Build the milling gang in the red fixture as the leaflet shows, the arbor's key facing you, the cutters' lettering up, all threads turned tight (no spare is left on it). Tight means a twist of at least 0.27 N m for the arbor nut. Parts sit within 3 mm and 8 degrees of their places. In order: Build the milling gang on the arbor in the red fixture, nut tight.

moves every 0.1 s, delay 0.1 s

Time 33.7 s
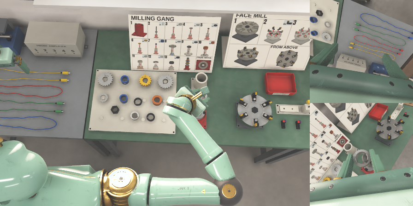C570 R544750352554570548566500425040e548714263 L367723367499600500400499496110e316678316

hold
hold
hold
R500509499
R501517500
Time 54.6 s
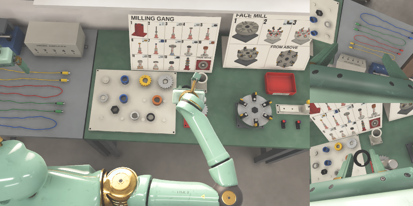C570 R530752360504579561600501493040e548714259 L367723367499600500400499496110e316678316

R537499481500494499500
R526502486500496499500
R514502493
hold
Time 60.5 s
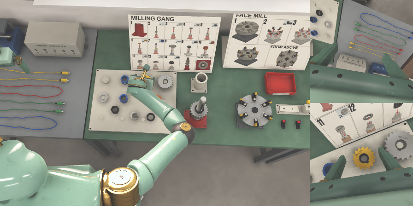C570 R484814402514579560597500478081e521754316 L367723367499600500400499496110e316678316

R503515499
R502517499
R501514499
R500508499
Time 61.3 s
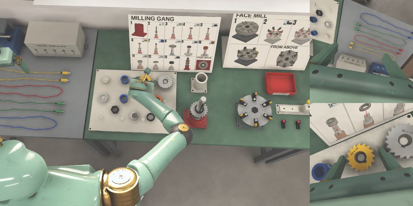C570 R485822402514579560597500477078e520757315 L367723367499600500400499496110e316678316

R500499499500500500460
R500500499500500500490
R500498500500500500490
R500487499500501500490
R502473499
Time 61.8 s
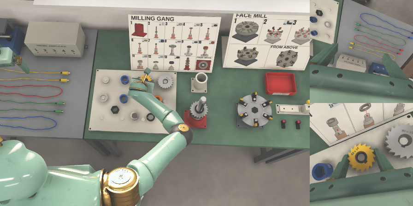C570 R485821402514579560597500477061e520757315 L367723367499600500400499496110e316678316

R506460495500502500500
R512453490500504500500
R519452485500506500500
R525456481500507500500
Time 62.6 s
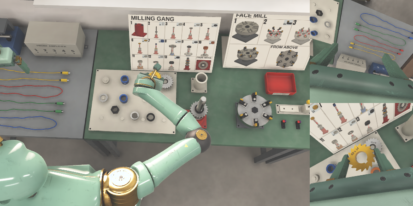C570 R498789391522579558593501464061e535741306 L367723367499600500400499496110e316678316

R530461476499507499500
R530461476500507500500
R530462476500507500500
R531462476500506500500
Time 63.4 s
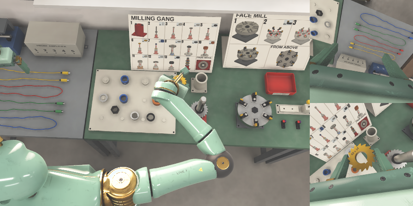C570 R523758370533579553585500447061e547723283 L367723367499600500400499496110e316678316

R539487468500506500500
R539496468499504500500e501485454
R531501474500503500500
R522501482
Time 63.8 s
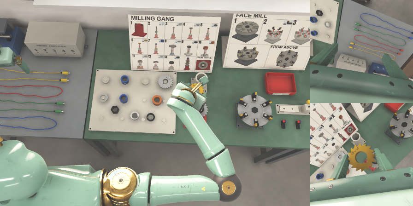C570 R539752357537579549580500440061e548716264 L367723367499600500400499496110e316678316

R511501490500501499500
R504499496
hold
hold
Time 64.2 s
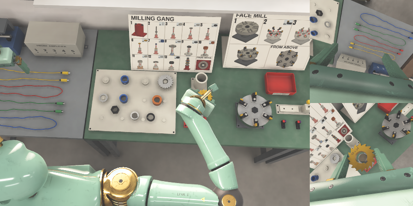C570 R545753352538579549579500439061e548714256 L367723367499600500400499496110e316678316

R500508500500501500500
R500518500
R500521500
R500519499
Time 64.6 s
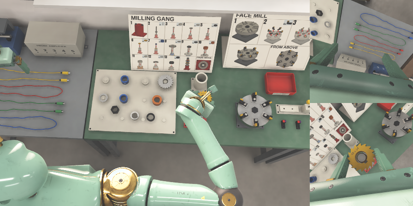C570 R546758352538579548578500438061e548714257 L367723367499600500400499496110e316678316

R500517499
R500519499
R500528500
R500537500
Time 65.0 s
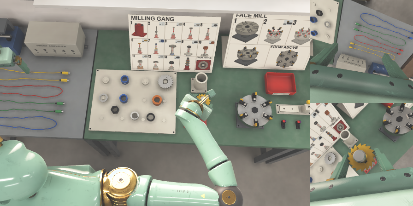C570 R546767352538579548578500438061e548714257 L367723367499600500400499496110e316678316

R500540500
R500538500
R500528500
R499517500
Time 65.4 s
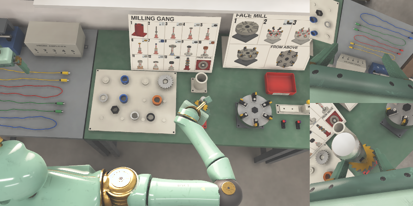C570 R546783352539578549578500438061e548715261 L367723367499600500400499496110e316678316

R500507500
hold
hold
hold
R500501500499500501516
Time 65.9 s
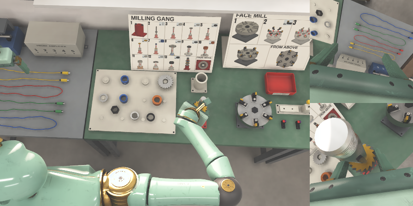C570 R546786352539578549578500438061e548716262 L367723367499600500400499496110e316678316

R500498500
R500486500e500500495
R499472499e499499492
R499458498e499496488
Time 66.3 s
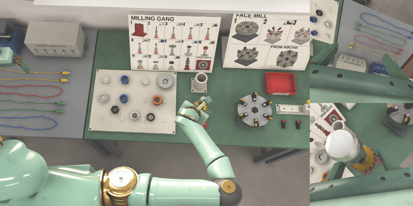C570 R546782352538579548578500438077e548716261 L367723367499600500400499496110e316678316

R500451499
R501446500
R498448500500500500482
R487457503500499499500
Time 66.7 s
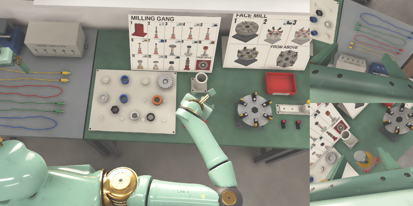C570 R545761352538579548578500438077e548714257 L367723367499600500400499496110e316678316

R473469509500497499500
R461483514500495500500
R452496517500494501500
R450506517500493500500
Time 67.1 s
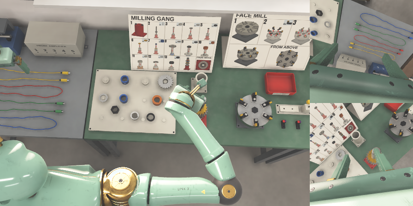C570 R533750356535579550582500442059e548716264 L367723367499600500400499496110e316678316

R450513517500493500500
R454521518500493500500
R457528518500493500500e491517538
R459532515500493500500
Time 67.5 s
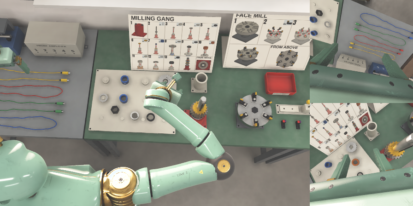C570 R512757364530579554587499451059e547723283 L367723367499600500400499496110e316678316

R460533513501493501500
R460535510500493501500
R460535508500493500500
R459535507500493500500
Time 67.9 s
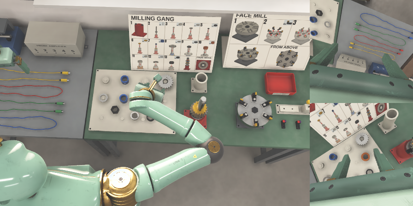C570 R495772370525579556592500460059e542732296 L367723367499600500400499496110e316678316

R459535506500493501500
R460534507500493501500
R460534509501493500500
R460535510501493500500
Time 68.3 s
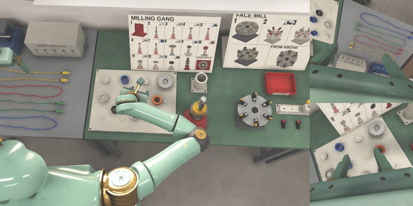C570 R478787374519579558595500470059e533743307 L367723367499600500400499496110e316677316

R460536510500492500500
R464538509500492500500
R469539508500493501500
R479537505500494501500
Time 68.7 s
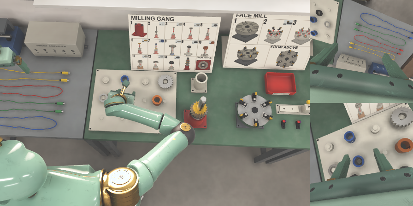C570 R461804378513579560598499480059e521754315 L367723367499600500400499496110e316677316

R489531502
R496517501501498500500
hold
R501500500
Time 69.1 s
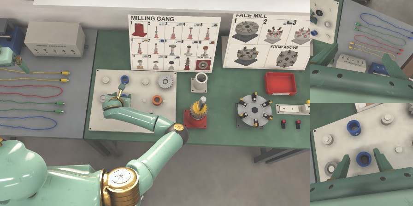C570 R457814379510579561599500485059e516760316 L367723367499600500400499496110e316678316

hold
R501501499
R501507499
R502515498
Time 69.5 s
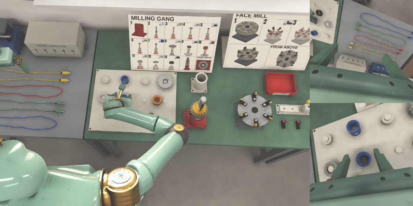C570 R457815379509579561599500485059e516760315 L367723367499600500400499496110e316678316

R501517499
R501515499
R500509499
hold
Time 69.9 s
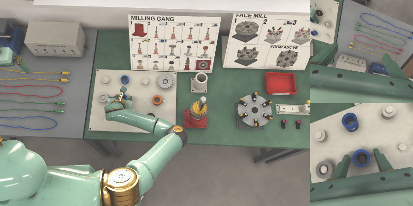C570 R458822379509579561599500485059e516763314 L367723367499600500400499496110e316678316

hold
R500499500500500500460
R500499500500500500460
R500500500500500500460
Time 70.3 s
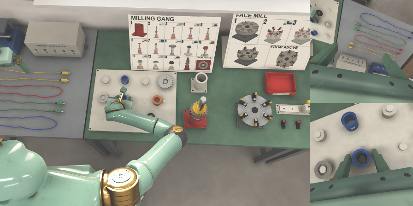C570 R457822379509579561599500485040e516763314 L367723367499600500400499496110e316678316

R501500499500500500490
R501497499500500500490e502496503
R501485499500501500490
R503470500500502500500
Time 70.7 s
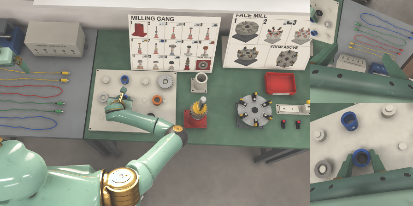C570 R458821379509579561599500485040e516762315 L367723367499600500400499496110e316678316

R510458497500504500500
R519452494500505500500
R530453491500506500500
R538459489500506500500
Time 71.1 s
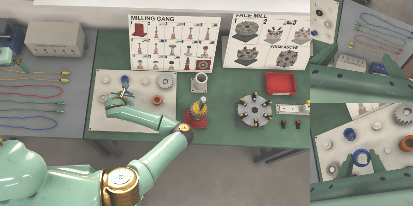C570 R463803377512579560598500479040e521756315 L367723367499600500400499496110e316678316

R543462488500506500500
R544463488500507499500
R544463489500507499500
R544463490500507500500
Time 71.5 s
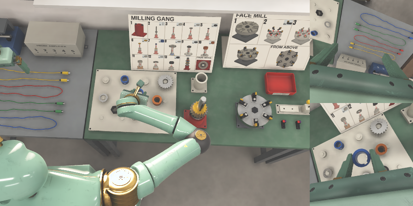C570 R481787372518579559595500470040e533744306 L367723367499600500400499496110e316678316

R545463492500506500500
R545464493500506500500
R545464492500506499500
R544463490500506499500
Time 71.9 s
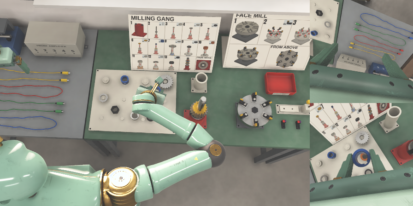C570 R500772368523579557592501462040e543732293 L367723367499600500400499496110e316678316

R543463487500506500500
R542464484500507500500
R544467482500507499500
R546472480500507499500
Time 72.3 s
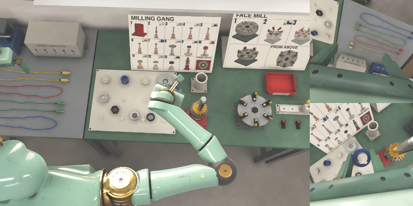C570 R519756362528579555588500453040e548722278 L367723367499600500400499496110e316678316

R549482480500506500500
R550491482500505500500e499487459
R543498486500504500500
R532501490500503499500
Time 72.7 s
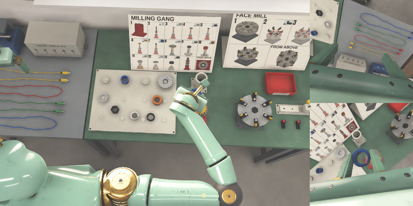C570 R539750354533579552584501446040e548714261 L367723367499600500400499496110e316678316

R517502495
R506500498
R500499499
hold
